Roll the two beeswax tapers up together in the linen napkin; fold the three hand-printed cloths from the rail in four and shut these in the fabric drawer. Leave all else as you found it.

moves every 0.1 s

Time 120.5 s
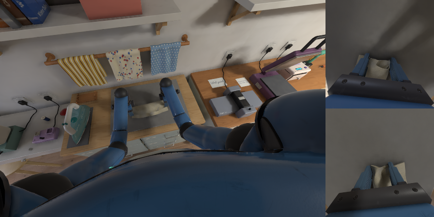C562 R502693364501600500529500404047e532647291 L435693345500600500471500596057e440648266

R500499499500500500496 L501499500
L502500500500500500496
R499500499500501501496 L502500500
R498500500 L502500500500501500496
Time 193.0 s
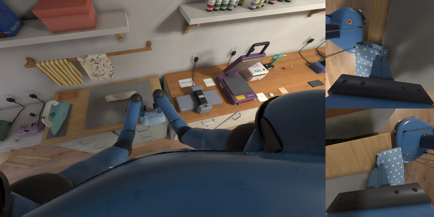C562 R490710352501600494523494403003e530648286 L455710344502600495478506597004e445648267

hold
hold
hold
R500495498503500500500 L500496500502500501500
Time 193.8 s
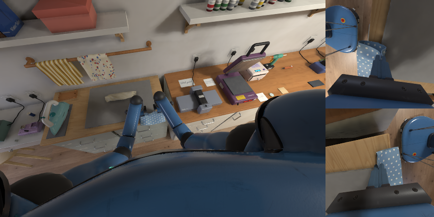C562 R491703350498600508523508403003e534652277 L455703342498600508477492597004e445651258

R501475489513500503500 L501475489513500503500
R501476489514500503500 L501475489514500503500
R501476488514500503500 L502476488514500504500
R501476486514500503500 L502477487514500504500
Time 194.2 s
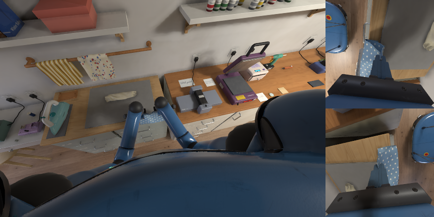C562 R491692345494596528522529407003e540654265 L456692337493596528478471593004e444654244

R502477484514500503500 L502477484514500503500
R502478483514499504500 L502477482514500503500
R502477482513499504500 L503477482513500503500
R502476481513500503500 L503477481513500503500
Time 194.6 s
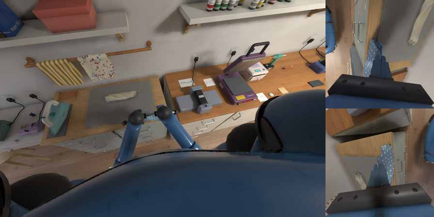C562 R492682337489587548520549415003e550655253 L457682329489587547480451585004e441655229

R502476480513500503500 L502476480513501503500
R501476479512500503500 L502475480512501503500
R501478480510500502500 L501477481511500503500
R499492488506500501500 L498492487
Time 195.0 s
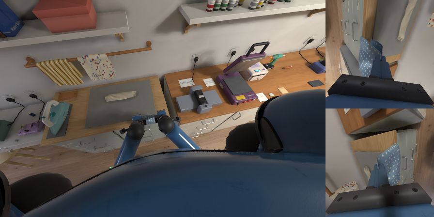C562 R493671328486577563518564425003e561653246 L458671320485576563483436575004e434653216

R496507496 L496508496
R494517503497500500500 L494518504497500499500
R493521510493500499500 L493521510494500498500
R491518519489500497500 L492517518490500498500
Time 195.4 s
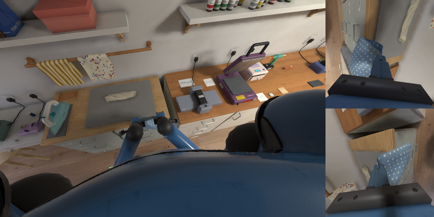C562 R491677329486579560518562423003e559653247 L455677321486579560482438577004e434653214

R491511525487500497500 L491511525487500497500
R492506527486500497500 L492507527486500497500
R493506527487500497500 L493506527487500497500
R494505526488500497500 L494505527488500497500
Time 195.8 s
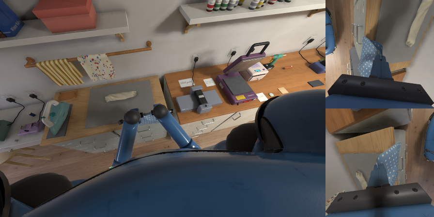C562 R487681339489589545520546414003e544655259 L452681331489588545480453586004e442655233

R494505525489500497500 L494505525488500498500
R495506525489500497500 L494506524489499498500
R495508524490500498500 L494508524490499498500
R494511523491500498500 L495511523491500498500
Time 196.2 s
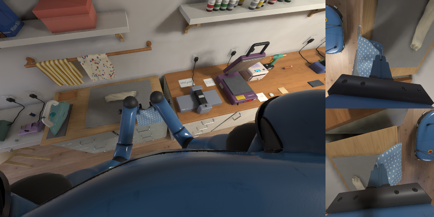C562 R485684350494595529522530407003e533652274 L449684342493595529478470593004e444653252

R495514523492500498500 L495514523492500498500
R495516522492500498500 L495517522492500498500
R495518521493500499500 L494518521493500498500
R495519520495500499500 L495518520495500499500
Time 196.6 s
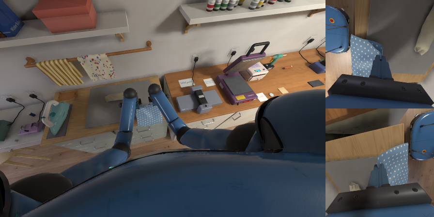C562 R482692362497599515523515404003e527647287 L446692354496599515477485596004e444648266

R496519519497500499500 L496519519497500499500
R496520518498500500500 L496520518498500499500
R496521517499500500500 L496521517
R497520515499500500500 L496520515499500500500
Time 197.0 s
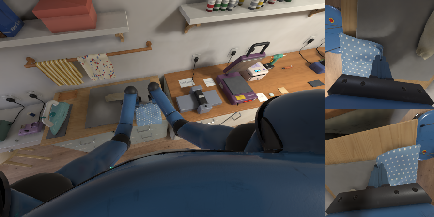C562 R480702370498599511523511403003e523643295 L445702362497599511477489597004e443644276

R497518512 L497518512
R498513509500500500500 L498513509
R499509506 L499509505
R499504502 L499504502
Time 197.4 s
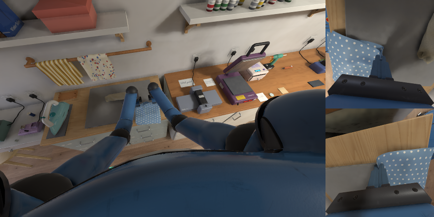C562 R479708374498599510523510403003e521639300 L444708366497599510477490597004e443641281

hold
R500499499
hold
hold
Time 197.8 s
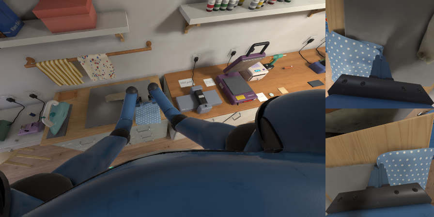C562 R479708375498599510523511403003e521639300 L443708367497599510477489597004e443640281

R500494498501501500500 L500495498501501500500
R500488495503502501500 L501489496502502500500
R501485491505503501500 L501484493504503501500
R501483487506503501500 L501482490506503501500
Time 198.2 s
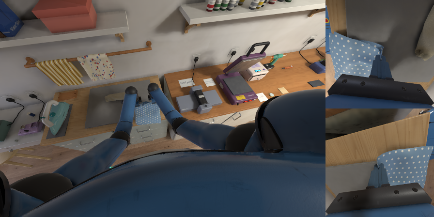C562 R479704372497599515520515403003e523643295 L444704364497599514480486597004e443643276

R501484485508503501500 L501483489509503501500
R502486484509503502500 L501486488510503502500
R502488481511502502500 L501489485511502502500
R503491480513502502500 L502490483513502502500
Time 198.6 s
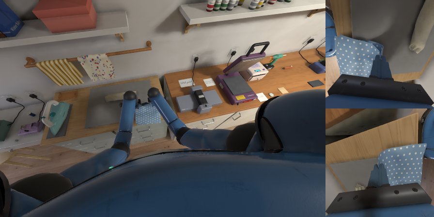C562 R480698365495596529516529406003e528649283 L444698359495596529484471594004e443649263

R503493478515503502500 L503492481515503503500
R503494477516503502500 L503494481516503503500
R503496478515502502500 L502496481516502502500
R503500480515502502500 L502499482515502502500
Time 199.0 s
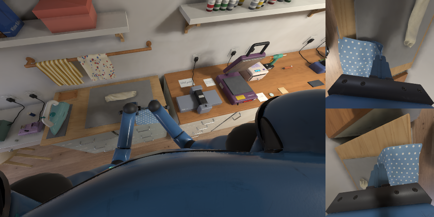C562 R481695357494588548511548413003e537654267 L445695352494588548489452587004e442654242

R503505480515503502500 L502505484515503502500
R503508481515503502500 L503509485515503501500
R502511482515503501500 L502511485515502501500
R502513482515502501500 L502512485515502501500
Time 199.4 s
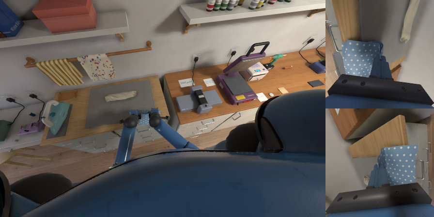C562 R482698347495572569506569428003e547655256 L446698344494573568493431572004e441655224

R502514484514501501500 L502514486515502501500
R502515486514501501500 L501515487515501501500
R502517488514500501500 L500516488515500502500
R502518490514500501500 L501516489514500501500
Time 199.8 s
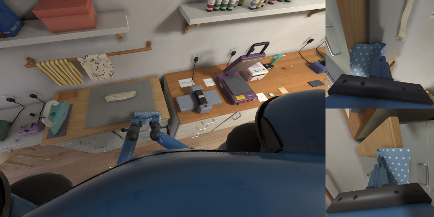C562 R483704341495557582504582443003e554655253 L446704339494558582496418557004e439653213

R501515492511500501500 L502514492511500500500
R500511495508500501500 L501512495509500501500
R501510496507500501500 L500510496508500501500
R501510497506500500500 L500509496506500500500
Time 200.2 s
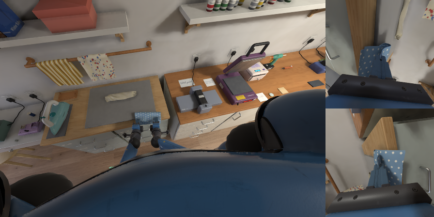C562 R483711337494542590503591458003e554655253 L447711335493542590497409542004e438652210

R500508497505500500500 L500508497505500500500
R500504498 L500504499
R500501500501500500500
L500499500
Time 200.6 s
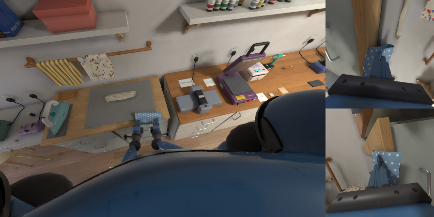C562 R484713337494538592503593462003e553655254 L447713334494538592497408538004e438652211

L500499500501500500500
hold
hold
R501501497503499501500 L500501497502499500500
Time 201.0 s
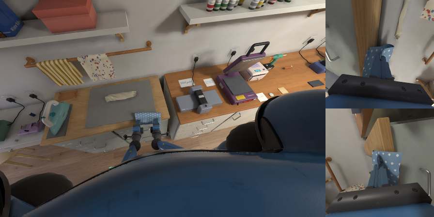C562 R483713337494538592503593462003e552655254 L447713334494538592497407538004e438652211

R501502495505498501500 L500502494504498501500
R501502495505498501500 L501502493505498501500
R501501495504498500500 L502501494504498500500
R500501497 L502500496503499500500
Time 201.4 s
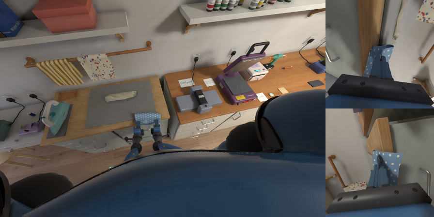C562 R484714335491531594503595469003e553655254 L448714331491532594497405532004e436652211

R500501499501500500500
R500500500
hold
hold
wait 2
